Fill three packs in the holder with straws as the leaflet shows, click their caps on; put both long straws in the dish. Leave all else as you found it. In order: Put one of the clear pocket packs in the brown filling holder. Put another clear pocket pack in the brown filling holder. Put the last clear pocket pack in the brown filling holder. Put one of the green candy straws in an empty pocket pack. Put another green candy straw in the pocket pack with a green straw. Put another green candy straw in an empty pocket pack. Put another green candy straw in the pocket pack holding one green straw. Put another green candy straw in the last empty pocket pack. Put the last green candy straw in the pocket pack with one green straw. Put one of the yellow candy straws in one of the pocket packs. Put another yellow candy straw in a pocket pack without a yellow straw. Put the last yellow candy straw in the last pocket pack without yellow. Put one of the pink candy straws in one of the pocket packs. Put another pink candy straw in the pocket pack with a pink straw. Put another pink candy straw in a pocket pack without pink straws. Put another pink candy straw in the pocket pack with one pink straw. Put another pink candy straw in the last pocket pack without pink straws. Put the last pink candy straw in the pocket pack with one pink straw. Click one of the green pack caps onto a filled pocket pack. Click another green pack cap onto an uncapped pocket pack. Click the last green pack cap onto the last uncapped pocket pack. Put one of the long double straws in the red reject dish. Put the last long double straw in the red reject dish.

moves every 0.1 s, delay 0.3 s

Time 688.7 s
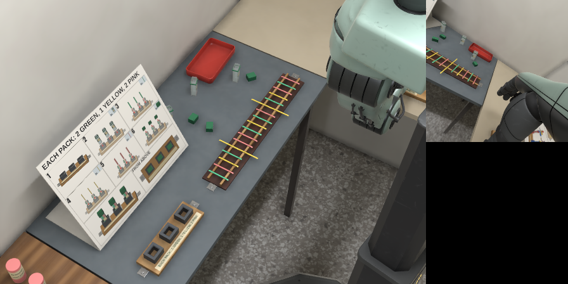C551 R620815588500600500425500566115t519487648i527625649m505626650r484626645e602781502

hold
B500500502
B499500507
B499500513
B498500520
R499500500 B498500527
B497500533
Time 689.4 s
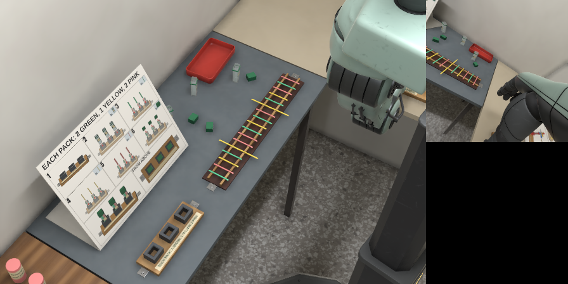C551 R618816588500600500424500565115t519487648i527625649m505626650r484626645e602781502

R499500500 B497500538
B496500543
B496500548
B495500553
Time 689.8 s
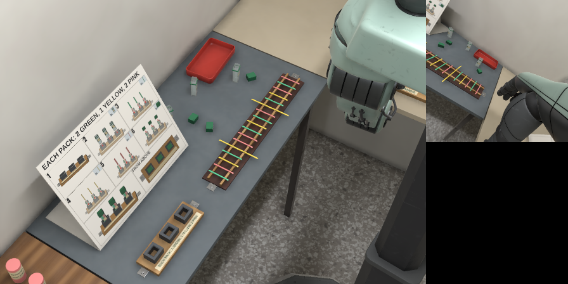C551 R606816590500600500418500558115t519487648i527625649m505626650r484626645e597781502

B495500557
R499499500 B495500560
B494500563
B494500565
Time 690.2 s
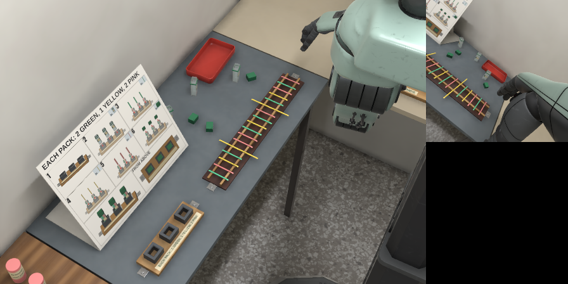C551 R584816590500600500411500545115t519487648i527625649m505626650r484626645e589781502

R500500499 B494500567
B494500568
B494500568
B494500568
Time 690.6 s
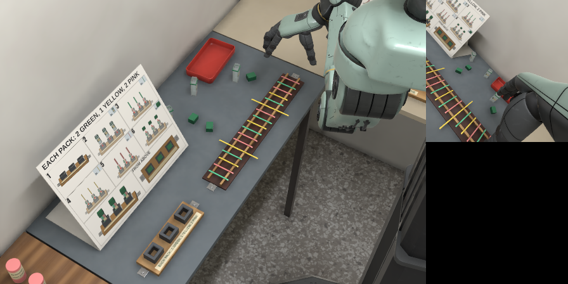C551 R556815585500600500404500526115t519487648i527625649m505626650r484626645e579781500

B494500567
B494500565
B494500562
B495500560
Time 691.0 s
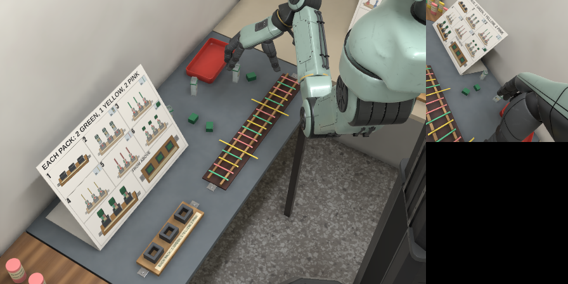C551 R528815574500600500400500506115t519487648i527625649m505626650r484626645e569781496

B495500556
R500500500 B495500552
B495500548
B496500543
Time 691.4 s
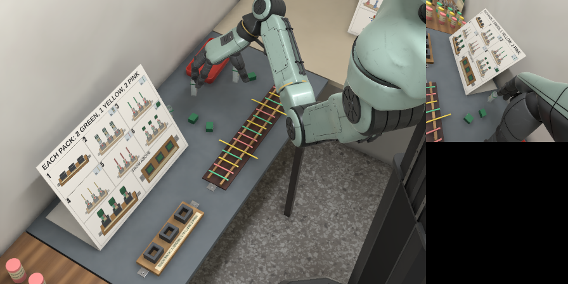C551 R506815560500600500401500487115t519487648i527625649m505626650r484626645e560781490

B497500537
B497500531
R500500501 B498500525
R501500501 B498500519
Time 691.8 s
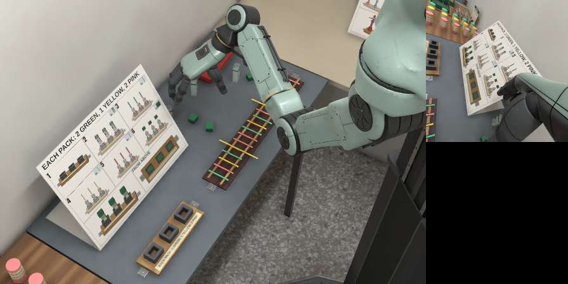C551 R491815546500600500404500473115t519487648i527625649m505626650r484626645e555781485

B499500512
R501500500 B499500506
B495500501
B483500499
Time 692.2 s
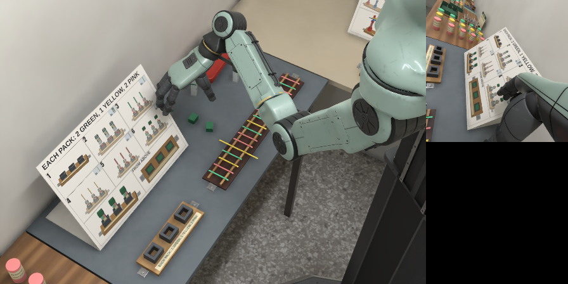C551 R484815538500600500406500466115t519487648i527625649m505626650r484626645e552781481

B469500499
B459500501
R505498502 B453500501
B452500500
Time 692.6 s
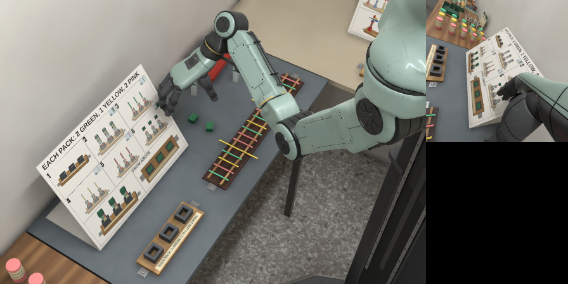C551 R488816540501600500406501466115t519487648i527625649m505626650r484626645e555781482

B457500500
B467500500
B480500500
B493500499
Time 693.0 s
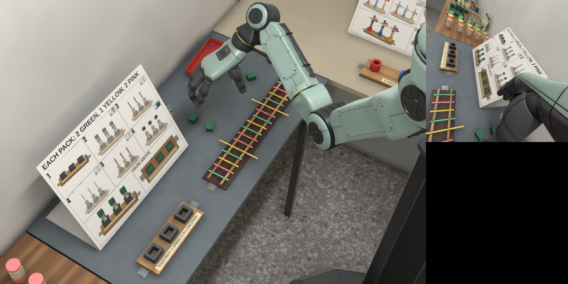C551 R509815548500600500406500466115t519487648i527625649m505626650r484626645e573781489

B500500493
B501500484
B500500475
R503499502 B500500468
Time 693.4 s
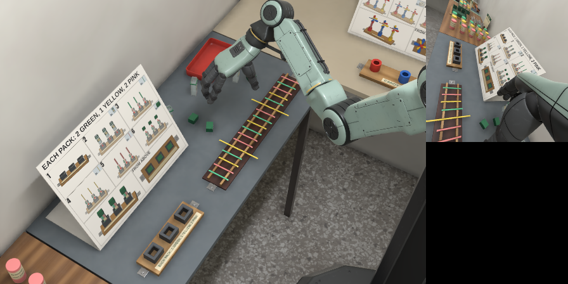C551 R516815550499600500406500466115t519487648i527625649m505626650r484626645e582781492

B500500462
B500500455
B500500449
R500500500 B500500445
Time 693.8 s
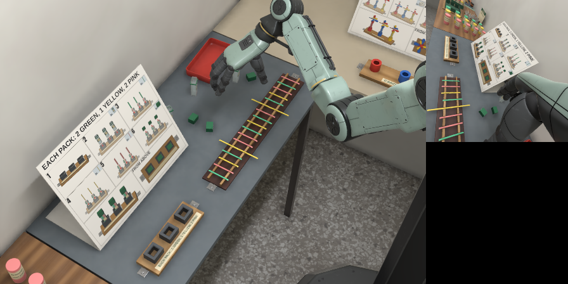C551 R524815559500600500404500474115t519487648i527625649m505626650r484626645e585781495

B500500441
B500500437
B500500435
B500500435
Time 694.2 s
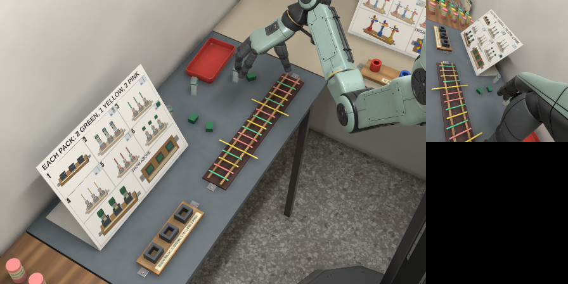C551 R543815574500600500401500489115t519487648i527625649m505626650r484626645e593781501

B501500435
B501500436
B500500437
B500500441
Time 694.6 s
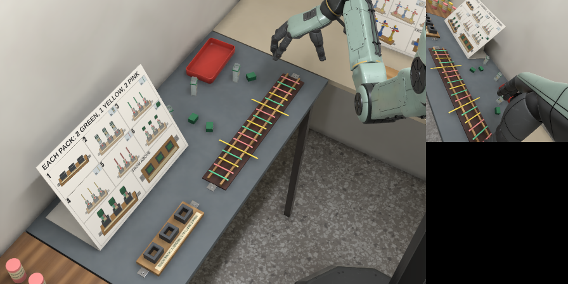C551 R570815589500600500400500509115t519487648i527625649m505626650r484626645e604781508

B500500446
B500500451
B500500456
B500500463
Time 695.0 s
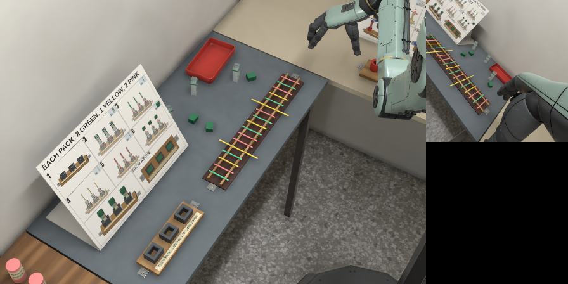C551 R597815597500600500404500528115t519487648i527625649m505626650r484626645e616781511

R499500500 B500500471
B500500479
B500500487
R498500499 B500500494
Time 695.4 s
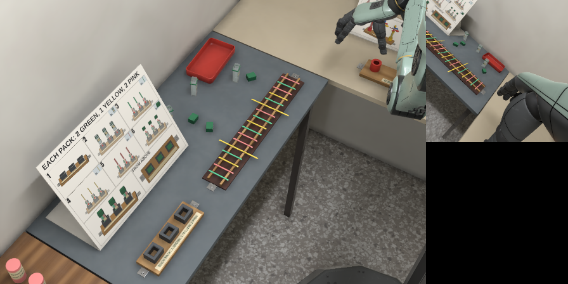C551 R616815600500600500408500540115t519487648i527625649m505626650r484626645e625781512

hold
hold
hold
R500502500
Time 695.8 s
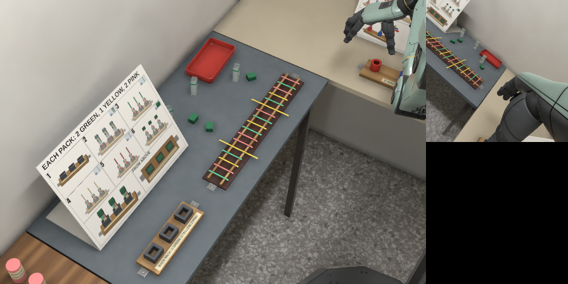C551 R621816600500600500410500543115t519487648i527625649m505626650r484626645e628781512

R500508500e500508500
R500516500e500517500
R500522500e500522500
R500525500e500522499
R500524500e500521499
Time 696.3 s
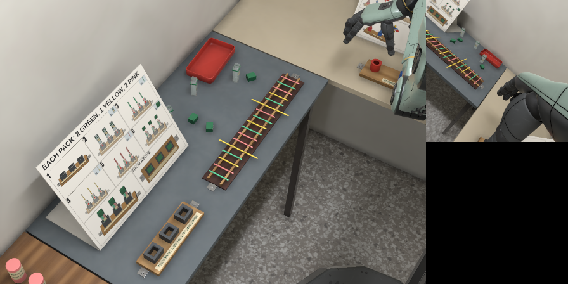C551 R621817600500600500410500543115t519487648i527625649m505626650r484626645e627782512

R500522499e500521499
R500520499e500521500
R500520500e500521500
R500518500e500520501
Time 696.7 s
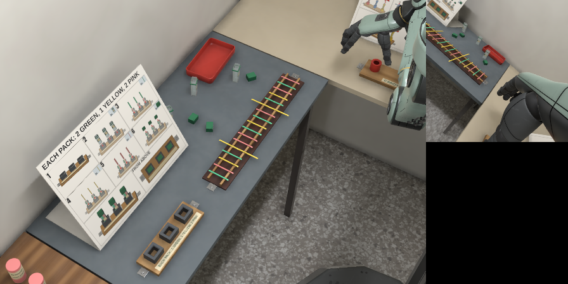C551 R621829600500600500410500543115t519487648i527625649m505626650r484626645e627794512

R500513500e501518501
Re501510501
hold
hold
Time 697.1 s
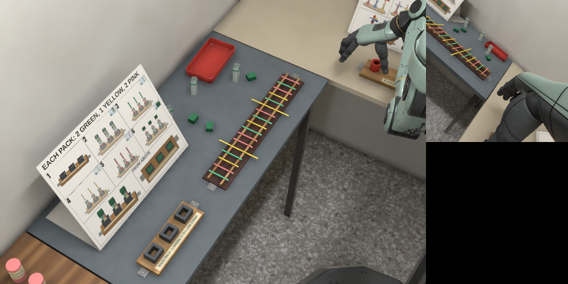C551 R621837600500600500410500543115t519487648i527625649m505626650r484626645e627801512

hold
hold
hold
Ri498500500m500490500r500497500
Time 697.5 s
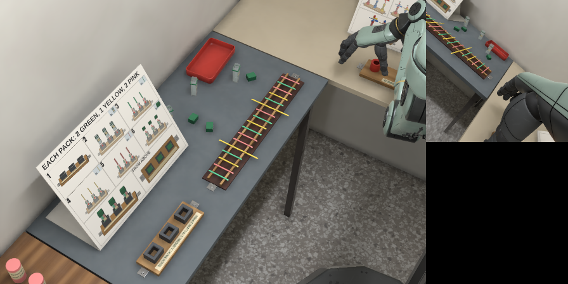C551 R621838600500600500410500543115t519487648i527625649m505626650r484626645e627803512

Ri496500500m500464493r500471500
Ri494500499m501438469r501436480
Ri494500499m502443451r502433450
Rm504469452r503458443
Rm502491472r502487462
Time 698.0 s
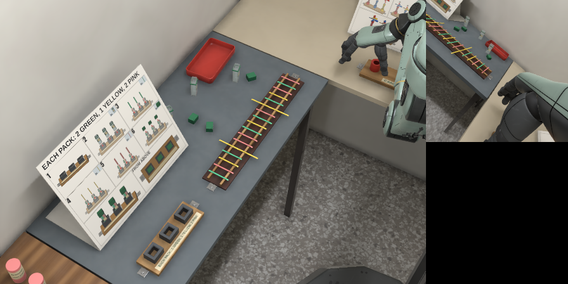C551 R621838600500600500410500543105t519487648i524625649m505598646r484605646e627803512

R500500500
Rm500499497r500500493
Rr500501495
Rm500500499
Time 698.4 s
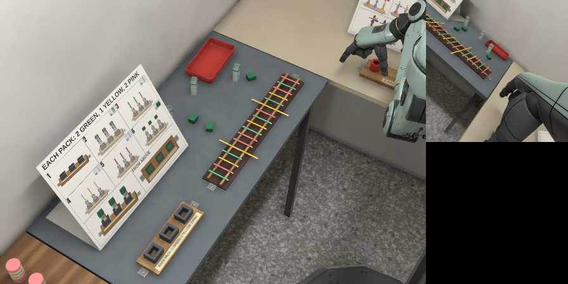C551 R621838600500600500410500543083t520487648i519625648m508553592r487548586e627803512

hold
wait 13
R493499500t500503501i500491502
R484499501t500506501i500487502
R470498503500499500500t500509501i500486501
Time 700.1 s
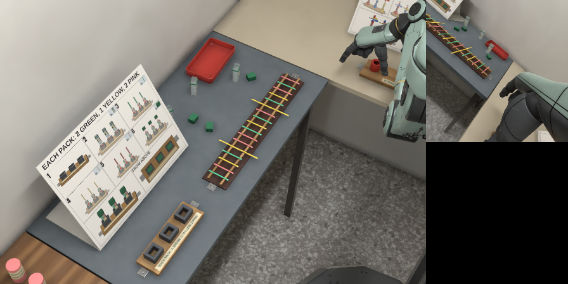C551 R621838600500600500410500543083t519487647i519625648m508553590r487548580e627803512

R459497504500498500500t500510500i500489500
R451497505500498500500t500510500i500490500
R447497506500498500500t500510500i500490500
R446497505t500510500i500489500
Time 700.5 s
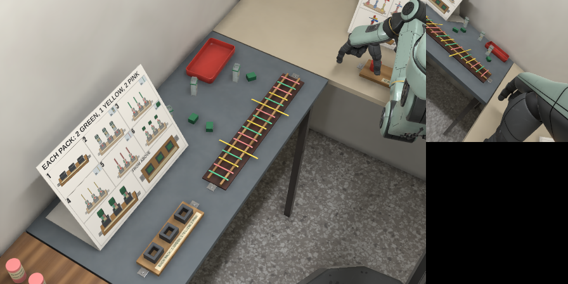C551 R614837601500600500409500542069t520493649i519611650m508553590r487548580e624804512

R446497505501498501500t500511500i500489500
R446498505501498501500t500511500i500489500
R446498506500498500500t500511500i501490500
R445499506500498500500t500510500i501490500
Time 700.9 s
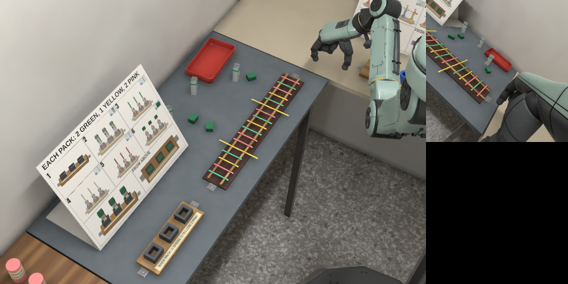C551 R591836603501600500408501540050t520506649i519598650m508553590r487548580e615804514

R445499505501498501500t500510500i500495500
R445499505501498501500t500510500i500496500
R446499505501498501500t500501500i500496500
R446500505500498501500t501509498i502486497m500500498r500500498
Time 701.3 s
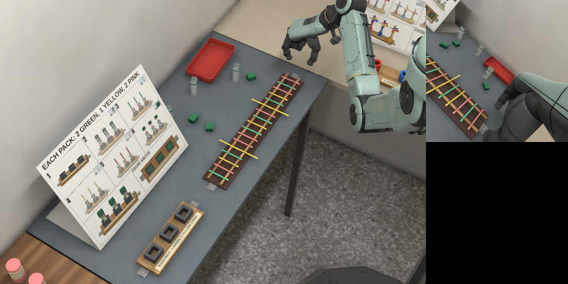C551 R567836606501600499407501537029t520520649i520585650m508553589r487548580e605801518

R447501506500498501500t500501500i500499500m499500500r499500500
R450501506i500502500m500500501r500500501
R455501505501499500500t500507499i500497499m500500499r500500499
R469504503t499502500i499503500m500500501r501500500
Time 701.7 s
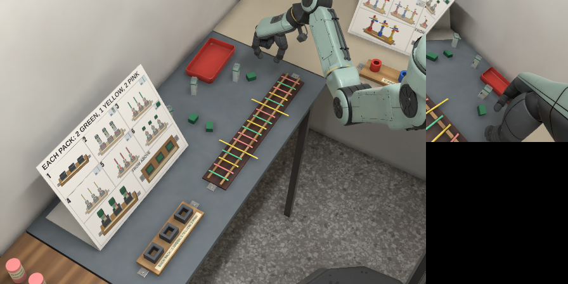C551 R543836608500600499406501533017t520528648i521577649m508553589r487548579e594796522

R485507502501499501500t500501500m500500501
Rm500500501r500500501
R500501500
hold
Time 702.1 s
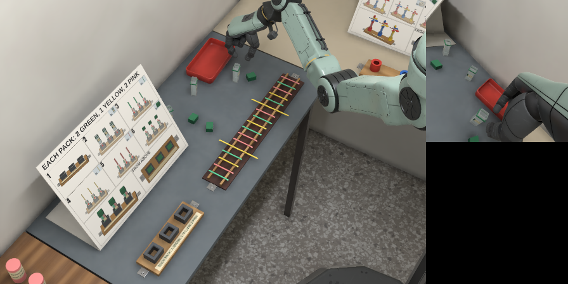C551 R523837610501600499405501531010t520534648i521575649m508553589r487548579e584789526

hold
R499504495500501500500
R498509491
R497516492501501500500
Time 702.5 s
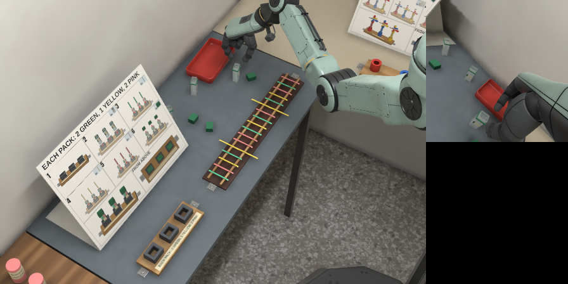C551 R522838610500600500405500531015t520532648i520580649m508553590r487548580e584789526

R498520496
R500520497
R500515500
R500508500
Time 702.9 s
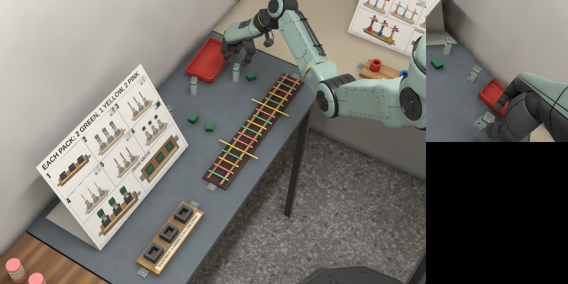C551 R521842608500600500405500532015t520532648i520580649m508553590r487548580e584792523

R500502500
hold
Rt500501500
Rt500504500i500497500
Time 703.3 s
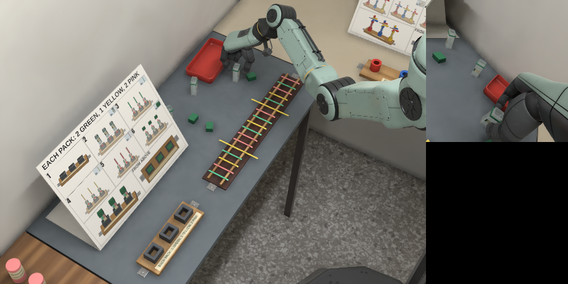C551 R521849607500600500405500532015t520532648i520580649m508553590r487548580e584793522

hold
Rt499504500
Rt499503500i500497500
Rt500503500
Rt500503500i500497500
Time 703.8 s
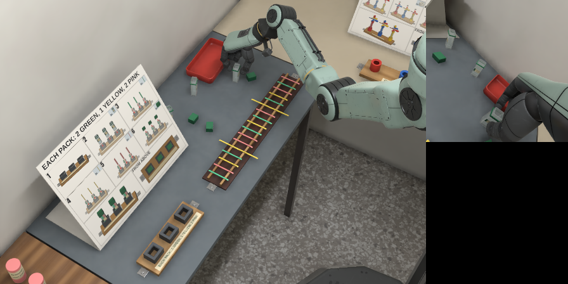C551 R521849607500600500405500532011t520535648i521578650m508552590r487548580e584793522

Rt500503500i500497500
Rt500503500i500497500
Rt500504500i500496500
Rt500502499i500498499
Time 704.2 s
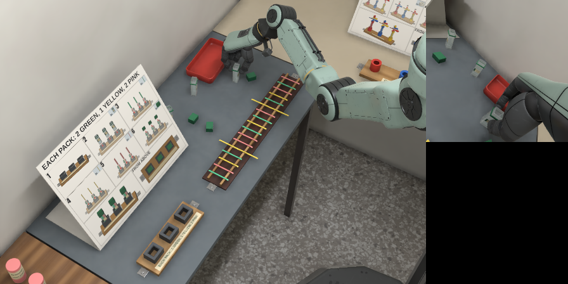C551 R521849607500600500405500532006t519539648i521575650m508552590r487548580e584793522

Rt501505498i501495498m500500497r500500498
Rt501509497i501492497m500499496r500500496
Rm500500496
Rm500500496r500500496
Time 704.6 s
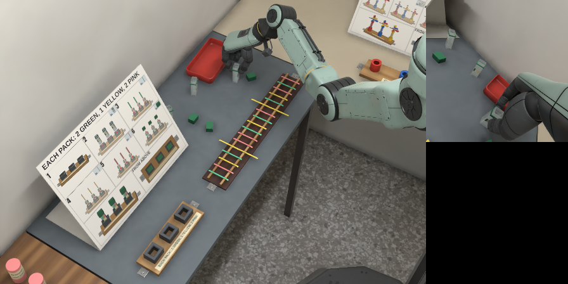C551 R521849607500600500405500532003t519540648i521573650m508553590r487548580e584793522

Rm500500496r500500497
Rm500500496r500500497
Rm500500496r500501497
hold
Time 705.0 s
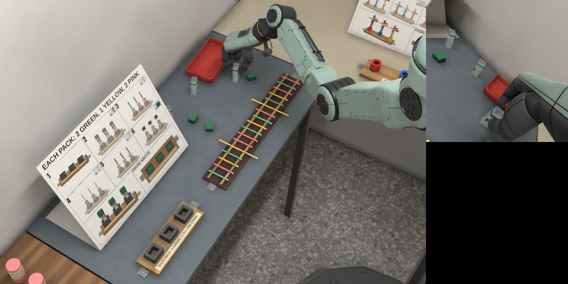C551 R521849607500600500405500532002t519541648i521572649m508553584r487549574e584793522

R500499500m500500496r500501497
R500495500
R500490500m500501497r500501497
R500484500
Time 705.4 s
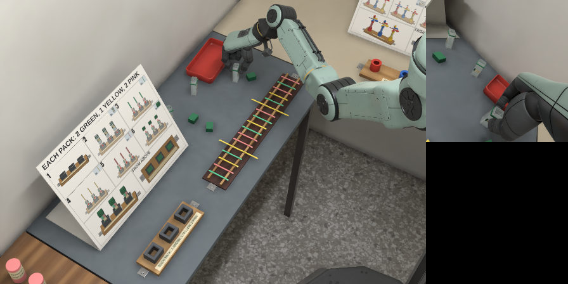C551 R521849607500600500405500532002t519541648i521572649m508553580r487550571e584793522

R500481500
R500483500
R500488500
R500494500
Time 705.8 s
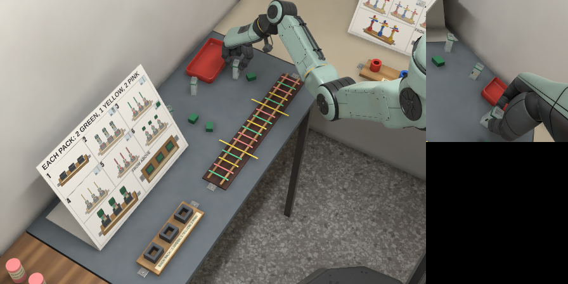C551 R521843607500600501405500532002t519541648i521572649m508554576r487551568e584793522

R500498500
hold
hold
R498500493
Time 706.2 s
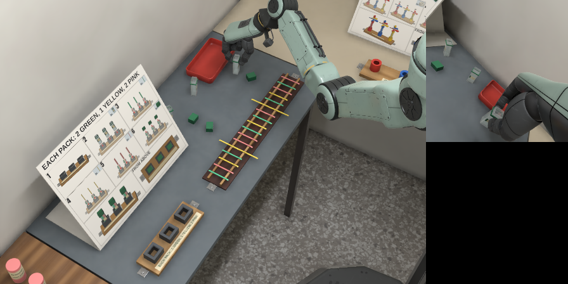C551 R521839607500600501405500532002t519541648i521572649m508554576r487551568e584792523

R495499484500501500500
R490498471500502500500
R485497460500502500500
R483497452500502500500
R482497449
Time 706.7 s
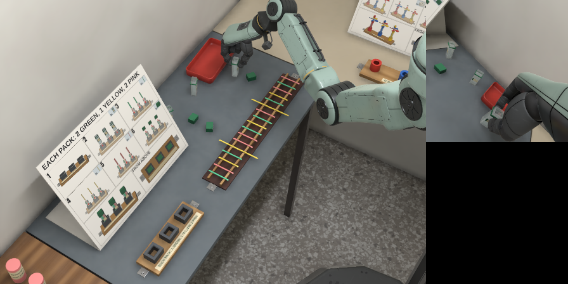C551 R520839602500600501406500534002t519541648i521572649m508554576r487551568e584795520

R482498448499502500500
R482498448499502500500
R481497448499502500500
R481497448500502500500
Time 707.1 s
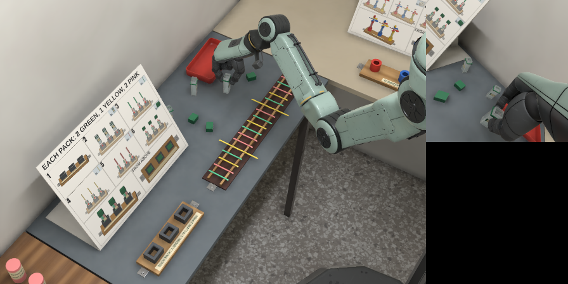C551 R512837581499600501407499536002t519541648i521572649m508554576r487551568e584805505

R482498448500502500500
R482498448499502500500
R482498448499502500500
R482498448500502500500
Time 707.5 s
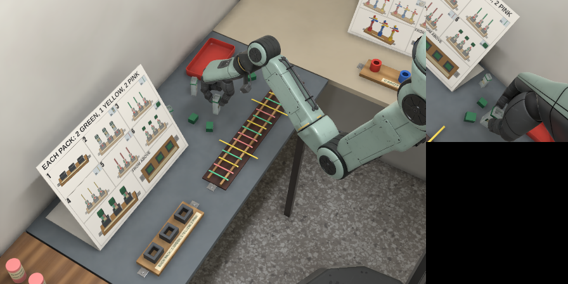C551 R503836555499600502408499540002t519541648i521572649m508554576r487551568e585813487

R482499448500502500500
R482499449499502500500
R482498449499502500500
R482498449
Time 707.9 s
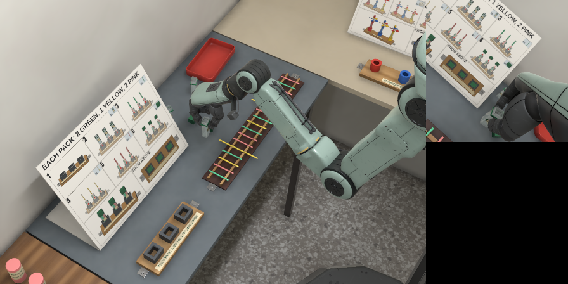C551 R496835535499600502410498543002t519541648i521572649m508554576r487551568e586816478

R482499448500501501500
R482498448500502501500
R482498448499502500500
R481499448499502500500
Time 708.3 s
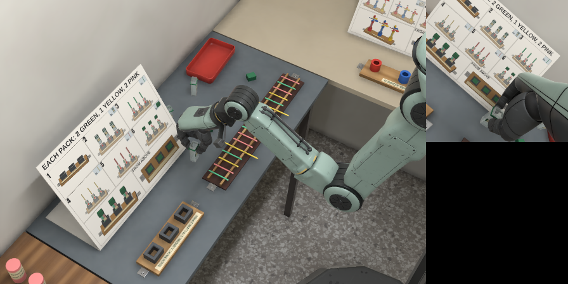C551 R488834512499600502411499546002t519541648i521572649m508554576r487551568e586818469

R481499448500502500500
R482499448500502500500
R482500448500502501500
R482500448499502501500
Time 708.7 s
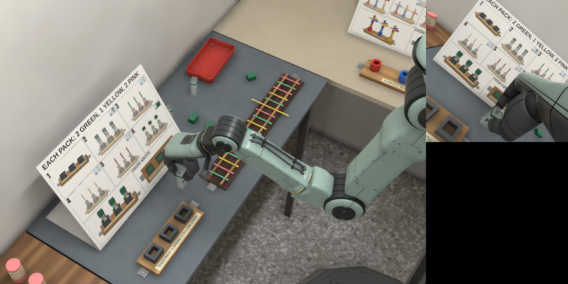C551 R480834489499600502413498549002t519541648i521572649m508554576r487551568e584818463

R482500448499502500500
R482500449500502500500
R483499452
R486500457500501500500
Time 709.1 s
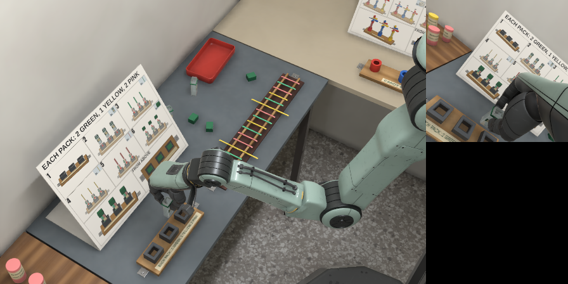C551 R471834463499600502415498552002t519541648i521572649m508554576r487551568e577816454

R491506472
R495510488
R499507498499500501500
R500502501
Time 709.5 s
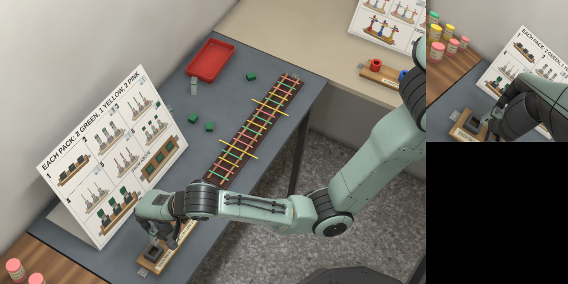C551 R465834446499600503416497554002t519541648i521572649m508554576r487551568e571813449

R500500500
hold
hold
R500504501
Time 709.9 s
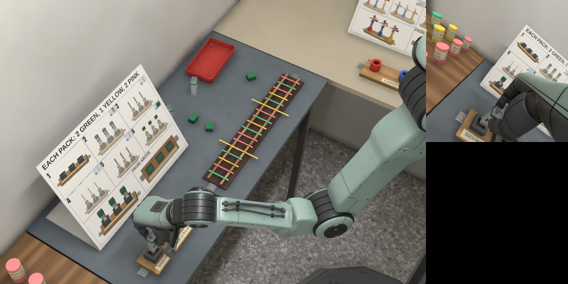C551 R465837444498600503416497554002t519541648i521572649m508554576r487551568e571813448

R500507501500501500500
R500509500
R499511499
R500512500500500501500
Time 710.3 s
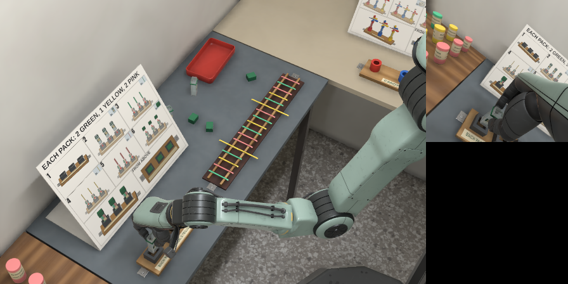C551 R464838444498600503416497554002t519541648i521572649m508554576r487551568e572813448

R500510500
R500509500
R500508500
R500505500t502508498r500501500
